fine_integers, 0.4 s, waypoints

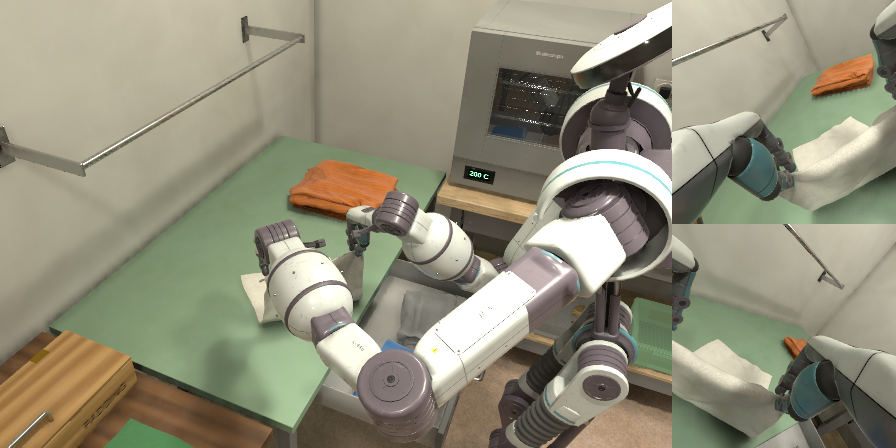R 556 47 1019, 14 -11 -98, 73 -66 18, 0, tips 22 47 154, 30 66 156, 6 63 154. L 717 222 1014, 12 -12 -99, -73 67 -17, 0, tips 23 -45 153, 35 -63 155, 7 -60 153. Base. Camera 107 1175 1938, 34 -75 -57, -91 -42 1
55589,4698,101893,27220,12093,1164,0,2176,4668,15379,2954,6620,15560,613,6275,15377,71664,22184,101403,-12323,28059,-2427,0,2344,-4525,15307,3454,-6273,15505,687,-6009,15320,0,0,0

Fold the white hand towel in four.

55433,4833,101592,27240,12107,1114,0,2463,7796,14033,2913,4523,14557,674,5437,14937,71479,22332,101081,-12320,28093,-2407,0,2489,-7345,14133,2821,-4344,14616,659,-5376,14997,-1,20,-1
